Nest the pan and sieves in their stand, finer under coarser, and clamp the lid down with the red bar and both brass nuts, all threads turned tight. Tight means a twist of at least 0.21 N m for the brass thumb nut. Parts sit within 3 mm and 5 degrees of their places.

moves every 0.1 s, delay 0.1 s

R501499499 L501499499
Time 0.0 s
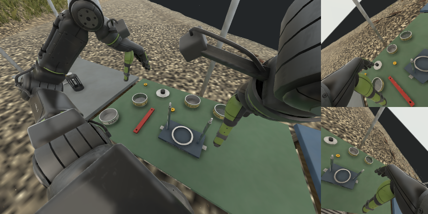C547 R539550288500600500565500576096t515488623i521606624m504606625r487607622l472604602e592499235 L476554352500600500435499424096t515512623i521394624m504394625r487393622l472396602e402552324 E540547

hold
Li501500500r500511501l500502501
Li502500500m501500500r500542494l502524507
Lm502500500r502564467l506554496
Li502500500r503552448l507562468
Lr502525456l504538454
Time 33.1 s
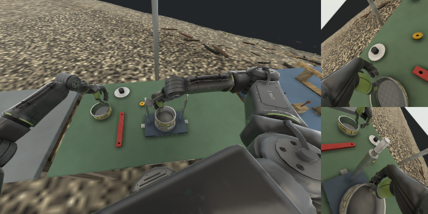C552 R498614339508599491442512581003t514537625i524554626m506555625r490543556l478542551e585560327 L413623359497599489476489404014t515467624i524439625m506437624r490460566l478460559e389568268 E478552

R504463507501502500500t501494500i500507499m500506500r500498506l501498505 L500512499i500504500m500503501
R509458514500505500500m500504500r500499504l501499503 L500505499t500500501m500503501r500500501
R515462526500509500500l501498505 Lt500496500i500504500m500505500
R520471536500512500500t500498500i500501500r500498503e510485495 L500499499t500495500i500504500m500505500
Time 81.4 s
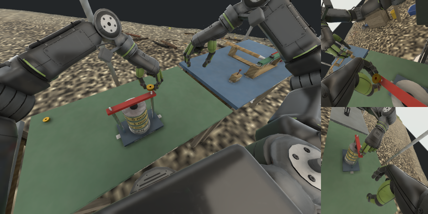C552 R537557354500600500402500518047t515516624i524578625m507577626r490540566l478539560e608546309 L489573335500600500400500504025t515474624i523433625m506435625r490458556l478459551e413540288 E478552

L500505500
L500505499
L499504498
L499504498
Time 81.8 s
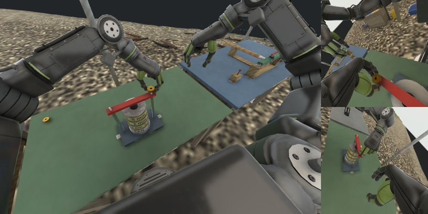C552 R537557354500600500402500518047t515516624i524578625m507577626r490540566l478539560e608546309 L489576336500600500400500504025t515474624i523434625m506435625r490457556l478458551e413542288 E478552

L499504499500504500500
L499503499500523501500
L500501499500539501500e538499514
L500500498500530500500
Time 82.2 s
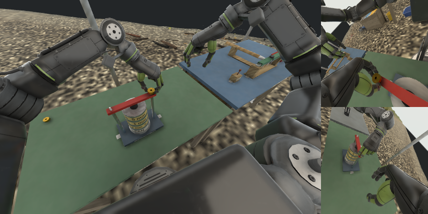C552 R537557354500600500402500518047t515516624i524578625m507577626r490540566l478539560e608546309 L489577336500600500402500518024t515473624i524433625m506435625r490457556l478458551e416544290 E478552

L499499498500512500500
hold
hold
L499500498500500500500
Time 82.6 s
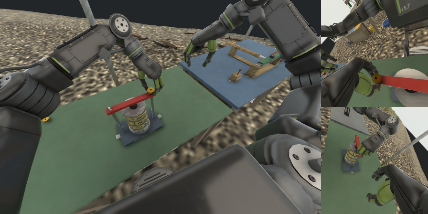C552 R537557354500600500402500518047t515516624i524578625m507577626r490540566l478539560e607546309 L489577335500600500410500543024t515473624i523433625m506436625r490457556l478458551e423543292 E478552

hold
hold
L499499499t500491498i499506498m500504498e501494500
Lt500497500i500502500m500502500e501493500
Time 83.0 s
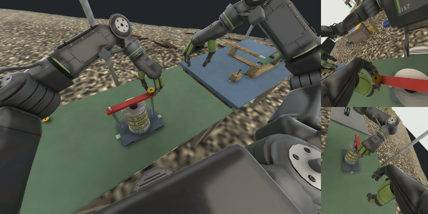C552 R537557354500600500402500518047t515516624i524578625m507577626r490540566l478539560e607546309 L490577335500600500410500543024t515474624i523433625m506436625r490457556l478458551e423543292 E478552

Lt500501500i500499500m500499500
L498497498t500503500i500497500m500497500
L499487498t500505500i500495500m500495500e503485499
L499474498500499500500t500502500i500499500r500501502l500501501e504473497
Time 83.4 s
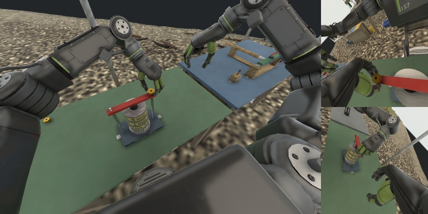C552 R537558354500600500402500518047t515516624i524578625m507577626r490540566l478539560e608546308 L489578335500600500410500543029t515476624i524431625m506433626r490457556l478458551e423542292 E478552

L497461498501493500500t500507500i500493500m500490500r500502503l500500502e499470494
L493455498500487500500m500492500r500502506l501502505e493473491
L485458498500483500500m501494500r500500504l501501503e485476488
L477464498500482500500r500500503l501502505
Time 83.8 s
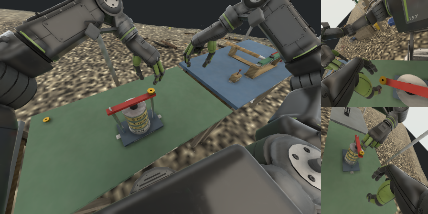C552 R537558354500600500402500518047t515516624i524578625m507577626r490540566l478539560e608546309 L487561335500600500405500531044t515482624i524424625m506423626r490460560l478459554e422530289 E478552

L470471498500481500500r500500502
L465476498500481500500r500500502l501501503
L460480498500481500500r500500502l500500502
L456483497500482499500r500500502e469491477
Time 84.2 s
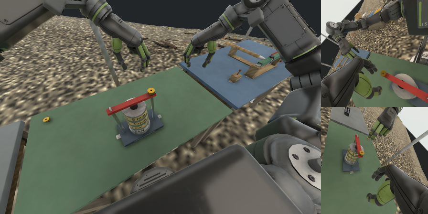C552 R537558354500600500402500518047t515516624i524578625m507577626r490540566l478539560e608546309 L474549335500600500400500503046t515484624i524423625m507423626r490459563l479461558e410523282 E478552

L452487497500482500500r500500502l500500501e469492474
L449490497500482500500e470496474
L447494498500482500500e472499474
L446497498500481500500
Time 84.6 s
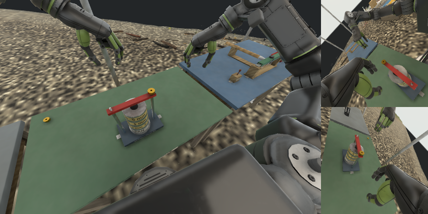C552 R537558354500600500402500518047t515516624i524578625m507577626r490540566l478539560e608546309 L453545335500600500403500476046t515484624i524423625m507423626r490459565l479461560e397520271 E478552

L447499498500481500500
L448502498500482500500
L448506498500482500500e481504475
L448509498500481501500
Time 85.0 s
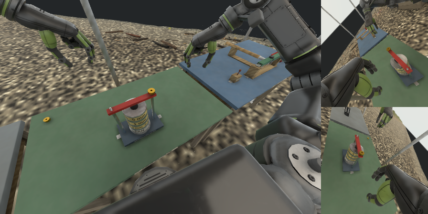C552 R537558354500600500402500518047t515516624i524578625m507577626r490540566l478539560e608546309 L431545335501600500413500450046t515484624i524423625m507423626r490459566l479461560e386522260 E478552

L448511498500481501500
L450513498500482500500
L450515498500482500500e487508479
L450517498501482500500e488507480
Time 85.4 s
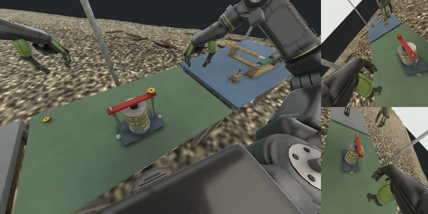C552 R537557354500600500402500518047t515516624i524578625m507577626r490540566l478539560e608546309 L409550335500600500431500428046t515484624i524423625m507423626r490459566l479461560e379525250 E478552

L450518498501482500500
L450521498500481501500
L451522499500481501500
L452523499500481500500
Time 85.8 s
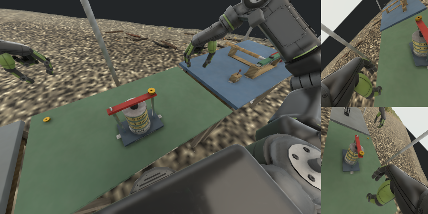C552 R537558354500600500402500518047t515516624i524578625m507577626r490540566l478539560e609546309 L387559334500600500453500412046t515484624i524423625m507423626r490459566l479461560e374529242 E478552

L453525499500482500500e495509492
L454526499500482501500e496508494
L455527499500481501500e497508495
L457528499501481500500e497509496
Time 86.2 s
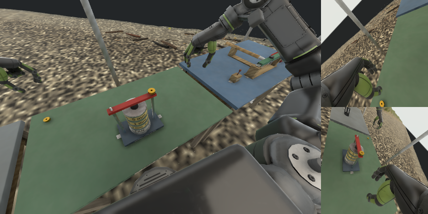C552 R537558354500600500402500518047t515516624i524578625m507577626r490540566l478539560e609546309 L367571335500600500479500402046t515484624i524423625m507423626r490459566l479461560e372533239 E478552

L461529499501482500500
L463531499500481500500
L466532499500481500500
L468534499500482501500
